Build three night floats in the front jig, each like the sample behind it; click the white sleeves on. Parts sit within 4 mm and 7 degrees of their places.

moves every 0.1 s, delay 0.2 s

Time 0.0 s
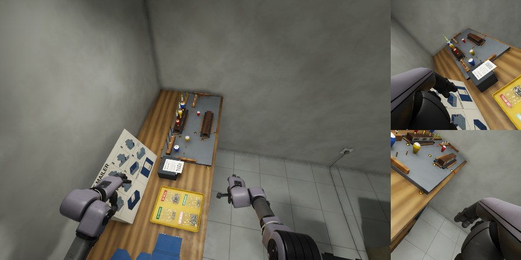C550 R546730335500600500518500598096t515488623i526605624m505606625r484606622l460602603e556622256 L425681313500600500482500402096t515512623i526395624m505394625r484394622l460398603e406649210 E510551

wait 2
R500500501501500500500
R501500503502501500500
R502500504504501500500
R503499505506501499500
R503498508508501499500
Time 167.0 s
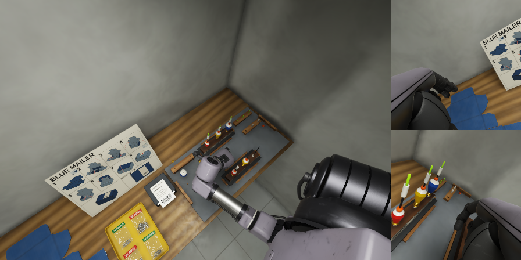C560 R528704325498599510576495564030t515515610i524578612m505544574r489540566l473538559e567653246 L393648205500600500582500443096t515512623i526395624m505394625r484394622l460398603e463645146 E446560

R487511507501509501500t500503500i499495500
R487511506501509501500
R487512506500509502500
R487512506500509502500t500501500
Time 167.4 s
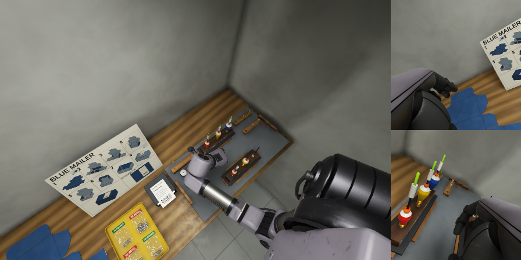C560 R521709328497599511585496552016t515525608i523568610m505544574r489540566l473538559e558654253 L393648205500600500582500443096t515512623i526395624m505394625r484394622l460398603e463645146 E446560

R487513507500509502500
R487514506500509502500t500502500
R488515507501510502500t500501499i499496498r500500499
R488516506501509502500t499500500i500499500r500501500
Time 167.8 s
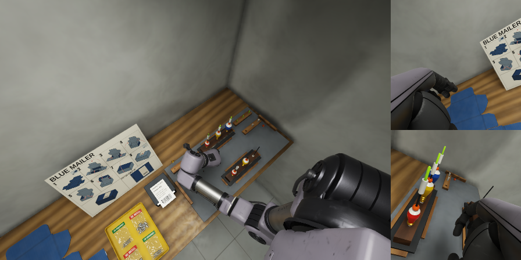C560 R516714330496599512591499541014t516526608i523566610m505544574r489540566l473538559e552654257 L393648205500600500582500443096t515512623i526395624m505394625r484394622l460398603e463645146 E446560

R488518506500509502500t500501500
R488521505500509502500t500500501i500502501r500500501
R489524505500508501500
R492527504500507501500
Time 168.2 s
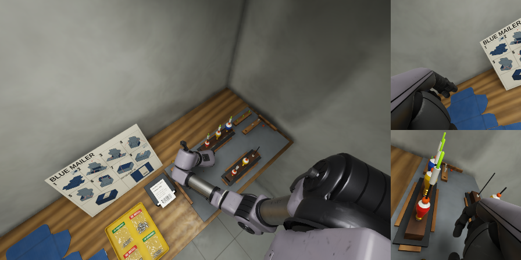C560 R511721333495599513596501528013t515526608i523565609m505544574r489540566l473538559e544654264 L393648205500600500582500443096t515512623i526395624m505394625r484394622l460398603e463645146 E446560

R494526503500506502500
R497525501500505501500
R498522500500504501500
R499513500
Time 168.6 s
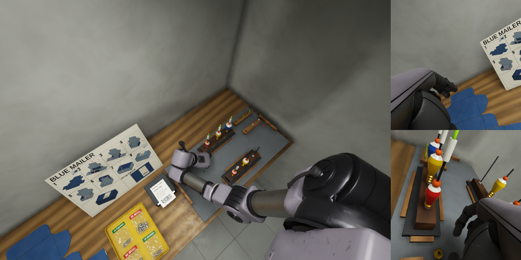C560 R507732335495599514598503517013t515527609i523566610m505544574r489540567l473538559e536652271 L393648205500600500582500443096t515512623i526395624m505394625r484394622l460398603e463645146 E446560

hold
hold
hold
hold
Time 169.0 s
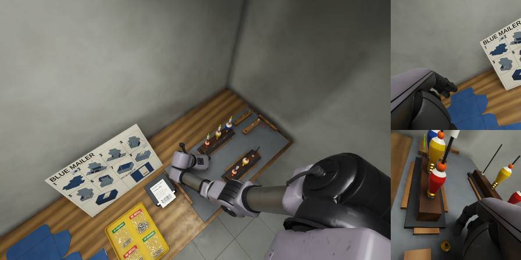C560 R506738335494599514599504514013t515527609i523566610m505544574r489540567l473538559e533650274 L393648205500600500582500443096t515512623i526395624m505394625r484394622l460398603e463645146 E446560

R501500500
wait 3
R499504505
R499508508
R499510507
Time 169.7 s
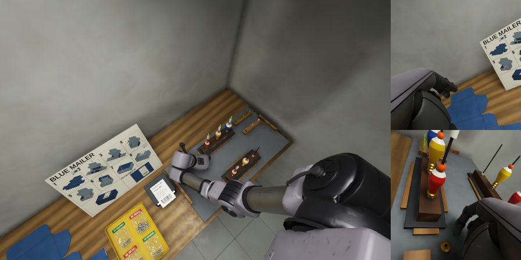C560 R507739335494599514599504514013t515527609i523566610m505544574r489540567l473538559e532650275 L393648204500600500582500443096t515512623i526395624m505394625r484394622l460398603e463645146 E446560

R500511502
R500508500
hold
hold
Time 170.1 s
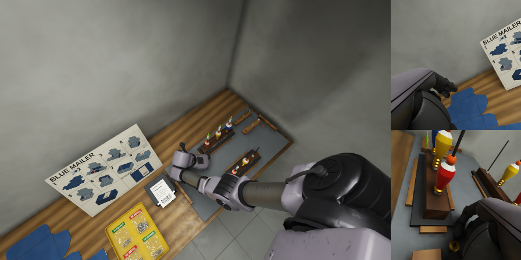C560 R506743337495599514599503514013t515527609i523566609m505544574r489540567l473538559e529648278 L393648205500600500582500443096t515512623i526395624m505394625r484394622l460398603e463645146 E446560

Rt500502500i500499501
Rt500505500i499496500
hold
Ri499496500
Rt500502500i499496500
hold
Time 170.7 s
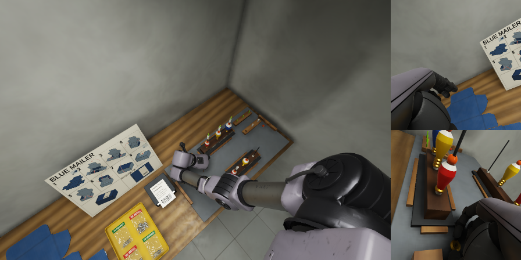C560 R506743337494599514599504514007t515531608i522562609m505544574r489540567l473538559e528648279 L393648205500600500582500443096t515512623i526395624m505394625r484394622l460398603e463645146 E446560

Rt500502500i500496500
Rt500499500i500500501
Rt500500499i500499500m500500499r500500498l500500499
Rm500500497r500500497l500500498
Rt501502500i500498500
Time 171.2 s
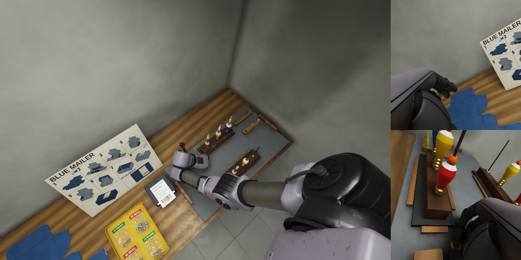C560 R506743337494599515599504514005t515531608i522559609m505544574r489540566l473538559e528648279 L393648205500600500582500443096t515512623i526395624m505394625r484394622l460398603e463645146 E446560

Rm500500497r500500497l500500498
Rt500502500m500500498r500501498l500501498
Rt500502500
R499496499
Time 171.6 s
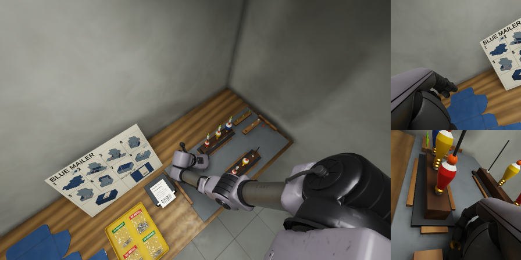C560 R506743337494599515599504514004t516532608i522558609m505544570r489540562l473538557e528648279 L393648205500600500582500443096t515512623i526395624m505394625r484394622l460398603e463645146 E446560

R499490499
R500479499500499500500t500503499i500498499
R502468500500498500500
R504458500500498500500
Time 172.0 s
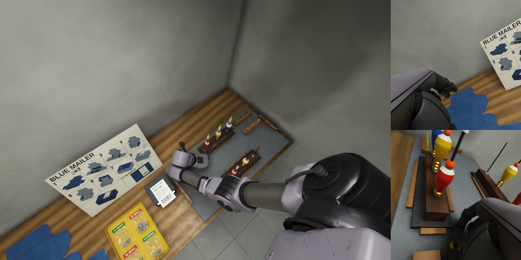C560 R506738337494599514599504514004t515532608i522558610m505544570r489541562l473538556e532650276 L393648205500600500582500443096t515512623i526395624m505394625r484394622l460398603e463645146 E446560

R506449500500497500500
R509445500500496500500
R514447501500496499500
R520448502500495499500
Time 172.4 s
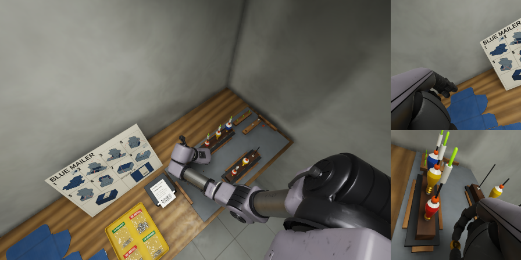C560 R508720337493599514598504518003t515533608i522558610m505544570r489541562l473538556e540653270 L393648205500600500582500443096t515512623i526395624m505394625r484394622l460398603e463645146 E446560

R527451502500494499500
R535458501500493499500
R541463502500492500500
R548471502500490500500
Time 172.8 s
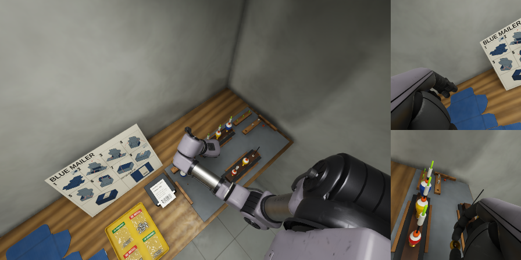C560 R520697338492599514596504527003t515533608i522558610m505544570r489541562l473538556e555655266 L393648205500600500582500443096t515512623i526395624m505394625r484394622l460398603e463645146 E446560

R552478503500489499500
R554486502500489499500
R555491503500489500500
R558496503500489500500
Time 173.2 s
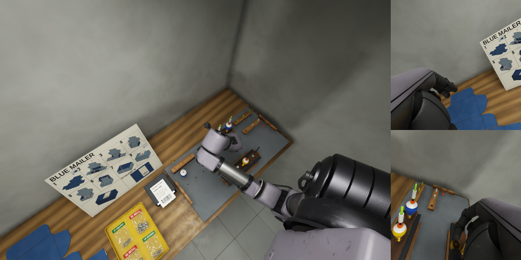C560 R538688339491599513592504540003t515533608i522558610m505544570r489541562l473538556e575653268 L393648205500600500582500443096t515512623i526395624m505394625r484394622l460398603e463645146 E446560

R557500503500488500500
R555505503500488500500
R554510502499489500500
R550520501499490500500
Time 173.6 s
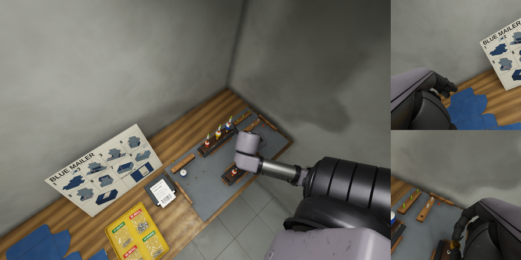C560 R562687341489599511583503555003t515533608i522558610m505544570r489541562l473538556e613633279 L393648205500600500582500443096t515512623i526395624m505394625r484394622l460398603e463645146 E446560

R542529501499491500500
R527532500499494500500
R514528500500496500500
R504518500
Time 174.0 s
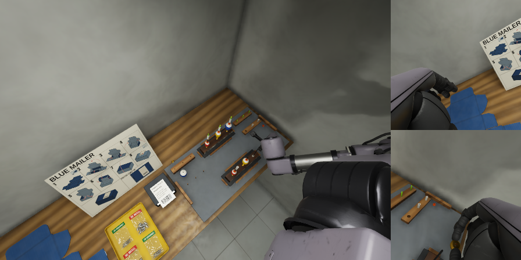C560 R583698342487599508574504567003t515533608i522558610m505544570r489541562l473538556e631604291 L393648205500600500582500443096t515512623i526395624m505394625r484394622l460398603e463645146 E446560

hold
R500500501
hold
R500500500
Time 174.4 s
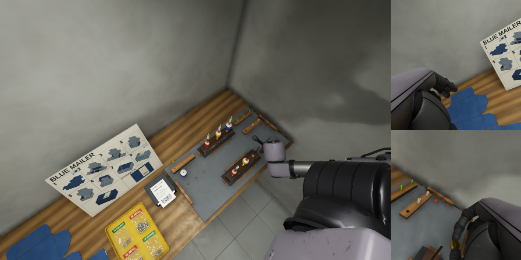C560 R584702342487599508573504568003t515533608i522558610m505544570r489541562l473538556e630609285 L393648205500600500582500443096t515512623i526395624m505394625r484394622l460398603e463645146 E446560

R494501503
R490502505
R490502505i500497498r500500499
R493502503
R496503502
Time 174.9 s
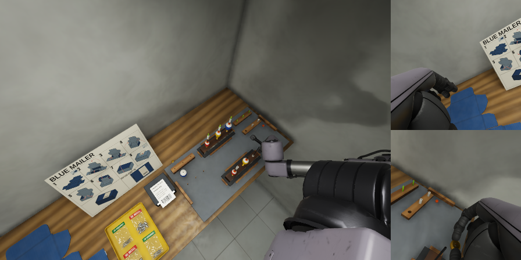C560 R581703343487599508573504568003t515533608i522558610m505544570r489541562l473538556e629612284 L393648205500600500582500443096t515512623i526395624m505394625r484394622l460398603e463645146 E446560

R499504501
R500506500
R500509500501500501500
R500516499504500504500
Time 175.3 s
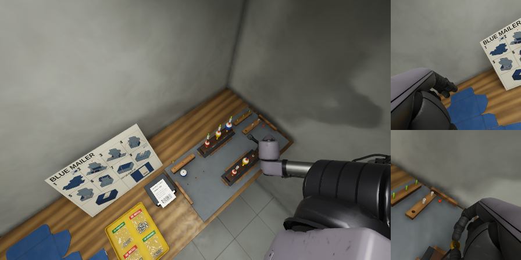C560 R580704344487599508573504568003t515533608i522558609m505544570r489541561l473538556e627616283 L393648205500600500582500443096t515512623i526395624m505394625r484394622l460398603e463645146 E446560

R501522498507500506500
R501525496507500506500
R501526497506500505500
R501531499504500503500
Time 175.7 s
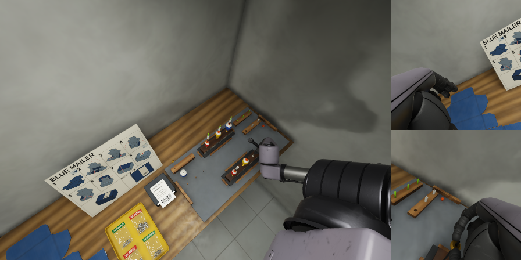C560 R580711344482598513573504568003t515533608i522558609m505544570r489541561l473538556e625621276 L393648205500600500582500443096t515512623i526395624m505394625r484394622l460398603e463645146 E446560

R501537499
R499535499
R499529499
R500516499
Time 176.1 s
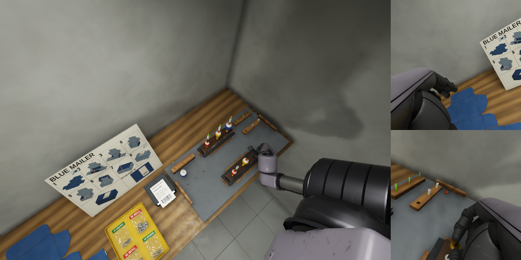C560 R580724343478596519573503568003t515533608i522558609m505544570r489541561l473538556e617631268 L393648205500600500582500443096t515512623i526395624m505394625r484394622l460398603e463645146 E446560

hold
R501500500
hold
hold
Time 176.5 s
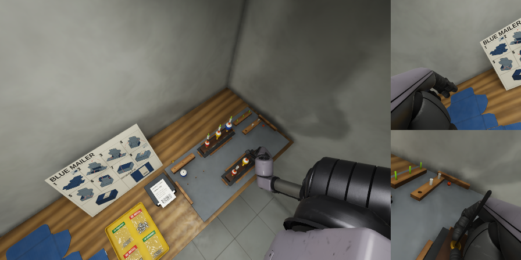C560 R579732343478596519573503568003t515533608i522558609m505544570r489541561l473538556e612636266 L393648205500600500582500443096t515512623i526395624m505394625r484394622l460398603e463645146 E446560

hold
Rt501501500i500498500
Rt500501500i500499500
Rt500499500i500501500
hold
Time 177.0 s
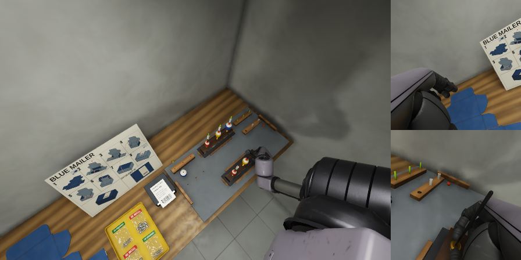C560 R580732343478596519573503568003t515532608i522558609m505544570r489541561l473538556e612636266 L393648205500600500582500443096t515512623i526395624m505394625r484394622l460398603e463645146 E446560

Rt500499500i500501500
Rt500499500i500501500
Rt500496500i500504500
Rt500496500
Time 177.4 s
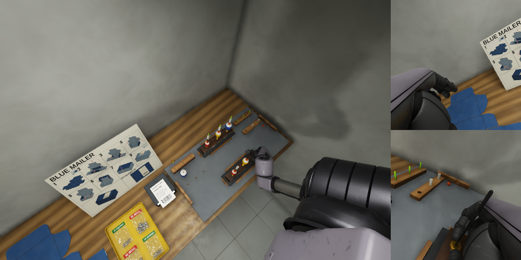C560 R580732343478596519573503568005t515531609i522559610m505544570r489541561l473538556e612636266 L393648205500600500582500443096t515512623i526395624m505394625r484394622l460398603e463645146 E446560

Rt500497500i500504500m500500502r500500502l500500501
Ri500503500m500500503r500499503l500499502
R500496500m500500503r500499504l500499503
R500484500500503500500i500502500m500500503
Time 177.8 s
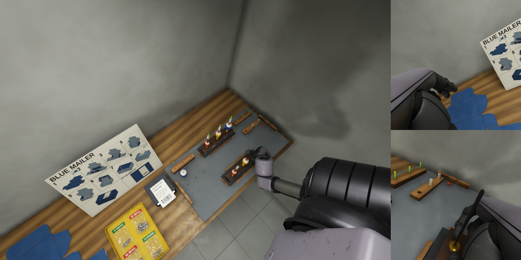C560 R580732343478596519573503568011t515528609i522563610m505544570r489541561l473538556e612636266 L393648205500600500582500443096t515512623i526395624m505394625r484394622l460398603e463645146 E446560

R500469501499506501500t501499500r500500502
R499456501499508501500l500500501
R499448501500510500500
R497445500500511500500
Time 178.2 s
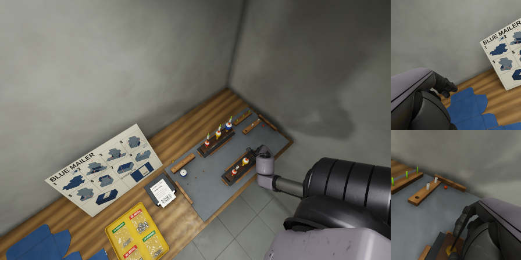C560 R580725343478596520576504565012t515527609i523566610m505544574r489540565l473538559e616632267 L393648205500600500582500443096t515512623i526395624m505394625r484394622l460398603e463645146 E446560

R495446501499511501500
R493446502499511501500
R489447502499512500500
R484454502498515500500
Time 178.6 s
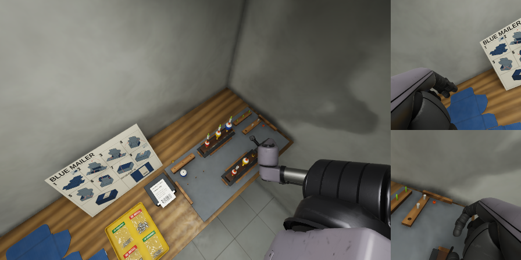C560 R579702343480595522585505553013t516527609i523566610m505544574r489540566l473538560e627618278 L393648205500600500582500443096t515512623i526395624m505394625r484394622l460398603e463645146 E446560

R479466503499517500500
R477482505499518500500
R477502503498518501500
R480522503499517501500
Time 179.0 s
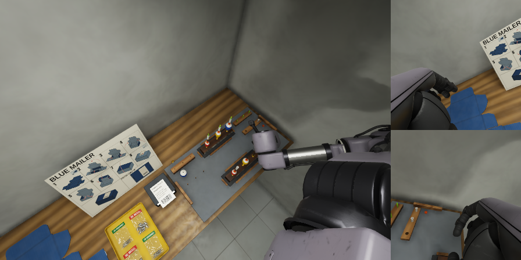C560 R573683344485595525594506534013t516527609i523566610m505544574r489540566l473538560e627605299 L394648205500600500582500443096t515512623i526395624m505394625r484394622l460398603e463645146 E446560

R484535501499514501500
R490537499499510500500
R496529501500506500500
R499516500501503500500
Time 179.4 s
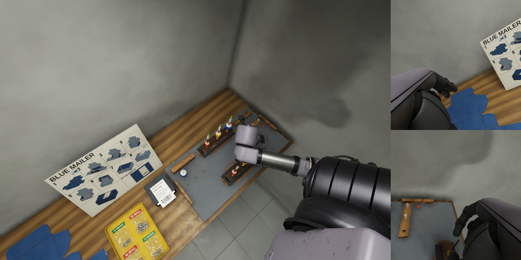C560 R564692345490596526599509508013t516527609i523566610m505544574r489540566l473538560e607636282 L393648204500600500582500443096t515512623i526395624m505394625r484394622l460398603e463645146 E446560

hold
R500500500
hold
B502500498
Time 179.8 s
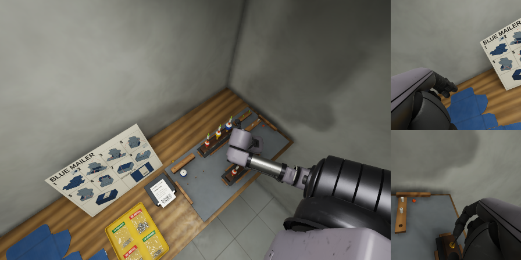C560 R563698345491596527600508504013t516527609i523566610m505544574r489540566l473538560e604639280 L393648205500600500582500443096t515512623i526395624m505394625r484394622l460398603e463645146 E446560

B511499491
B525495480
B540491468
B550489460
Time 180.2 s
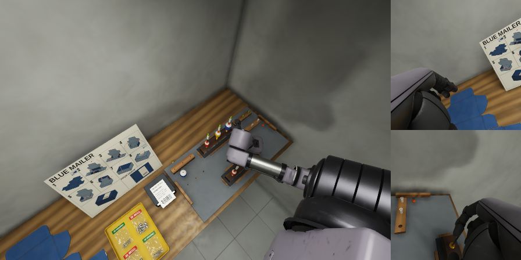C560 R564698345491596527600508503013t516527609i523566610m505544574r489540566l473538560e603639281 L392648208500600500581500442096t515512623i526395624m505394625r484394622l460398603e459645151 E446560

B555488455
B554488456
B548489460
B538492468
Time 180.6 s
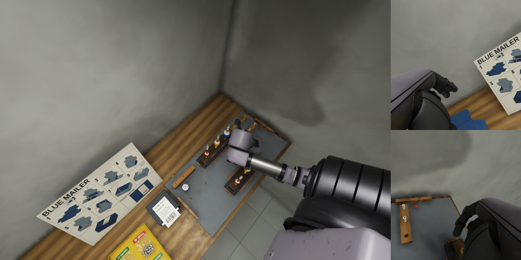C560 R567697349492596527600509499013t516527609i523566610m505544574r489540566l473538560e604639283 L390647219500600500579500439096t515512623i526395624m505394625r484394622l460398603e454645160 E446560

B524495480
B509498492
hold
hold
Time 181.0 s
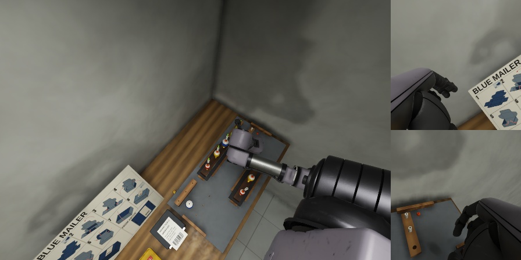C560 R563697347491596527600509504013t516527609i523566610m505544574r489540566l473538560e604638281 L392647208500600500582500443096t515512623i526395624m505394625r484394622l460398603e462644149 E446560

hold
hold
hold
R495492503501497500500
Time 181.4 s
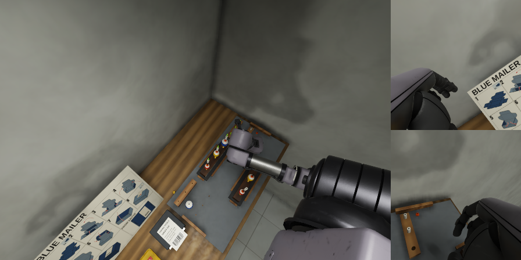C560 R563697346491596527600508504013t516527609i523566610m505544574r489540566l473538560e604638281 L393647206500600500582500443096t515512623i526395624m505394625r484394622l460398603e463644148 E446560

R489484506501494501500
R482478509501491502500
R478476511501488502500
R474475511501485502500
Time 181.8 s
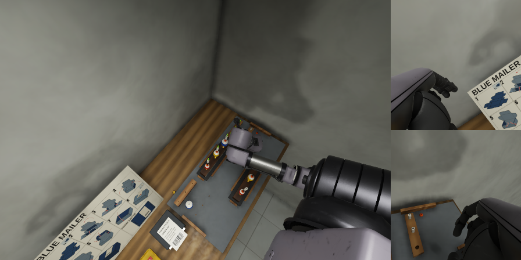C560 R561693347489596527599509509013t516527609i523566610m505544574r489540566l473538560e604638282 L393647206500600500582500443096t515512623i526395624m505394625r484394622l460398603e463644148 E446560

R473475510501484502500
R473476509501484501500
R474477508500483501500
R475479506499483501500
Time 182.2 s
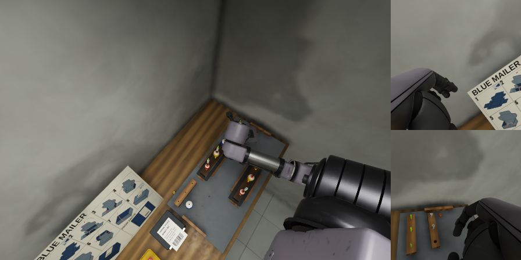C560 R549682352480595525594512532013t516527609i523566610m505544574r489540566l473538560e601639286 L393647206500600500582500443096t515512623i526395624m505394625r484394622l460398603e463644148 E446560

R477481505499483501500
R478483504500484500500
R479484503500484500500
R479485502499483500500
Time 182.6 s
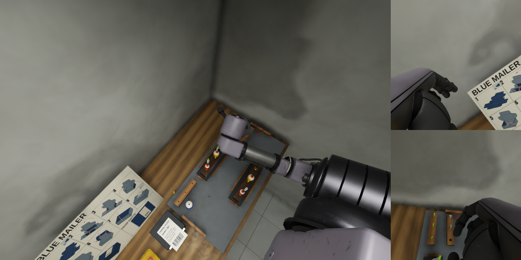C560 R538673354474595518583513554013t516527609i523566610m505544574r489540566l473538560e597640289 L393647206500600500582500443096t515512623i526395624m505394625r484394622l460398603e463644148 E446560

R481486502498483499500
R481488501499484499500
R482489500499484499500
R483491500499484498500
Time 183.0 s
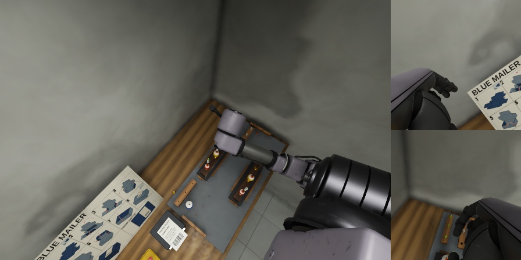C560 R529666355472595510568513573013t516527609i523566610m505544574r489540566l473538560e593641292 L393647206500600500582500443096t515512623i526395624m505394625r484394622l460398603e463644148 E446560

R484491501499484498500
R483492500498484498500
R484493500498484498500
R484495499499484498500
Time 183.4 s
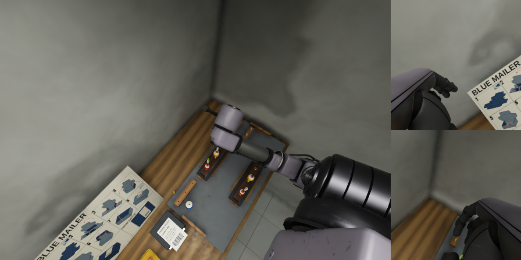C560 R523663354473596502551512585013t516527609i523566610m505544574r489540566l473538560e590642293 L393647206500600500582500443096t515512623i526395624m505394625r484394622l460398603e463644148 E446560

R485496499499484498500
R486497499498484498500
R487497500499483498500
R487498500499484498500
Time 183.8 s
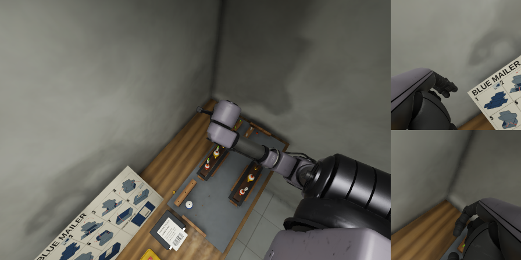C560 R516661353477597494530513595013t516527609i523566610m505544574r489540566l473538560e586643295 L393647206500600500582500443096t515512623i526395624m505394625r484394622l460398603e463644148 E446560

R486499499499484497500
R486500499499484497500
R487501499498484498500
R488502500498484498500
